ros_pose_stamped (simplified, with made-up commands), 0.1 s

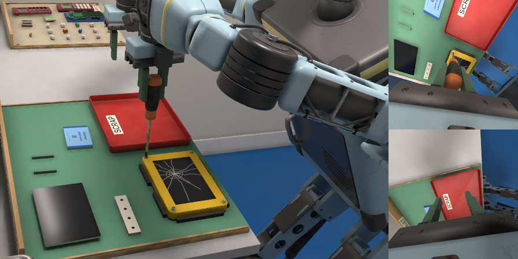R 417 -374 164, -2 -1 -100, -100 0 2, 56. L 436 -109 194, 0 1 -100, -98 -18 0, 29. Base. Camera 758 813 708, -36 -78 -52, -93 35 13
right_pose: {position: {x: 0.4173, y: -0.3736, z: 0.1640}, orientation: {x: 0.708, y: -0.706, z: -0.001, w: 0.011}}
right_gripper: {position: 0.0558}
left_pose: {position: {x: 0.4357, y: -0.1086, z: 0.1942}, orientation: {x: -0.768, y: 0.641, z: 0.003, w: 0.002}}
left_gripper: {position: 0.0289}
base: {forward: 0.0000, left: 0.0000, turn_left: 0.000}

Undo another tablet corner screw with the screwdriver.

right_pose: {position: {x: 0.4175, y: -0.3735, z: 0.1648}, orientation: {x: 0.708, y: -0.706, z: 0.000, w: 0.010}}
left_pose: {position: {x: 0.4363, y: -0.1075, z: 0.1932}, orientation: {x: -0.906, y: 0.423, z: 0.010, w: 0.000}}
left_gripper: {position: 0.0000}
base: {forward: -0.0001, left: 0.0001, turn_left: 0.000}
